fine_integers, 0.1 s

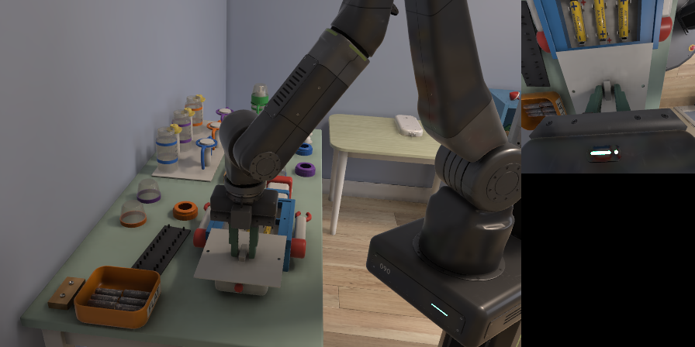R 423 -192 91, -3 -3 -100, -77 63 0, 22. Base. Camera 776 386 585, -49 -75 -45, -85 53 4
42291,-19215,9130,13270,-28027,278,2173,0,0,0

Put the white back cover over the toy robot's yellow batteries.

42271,-19253,9162,13270,-28034,284,973,-20,-10,0
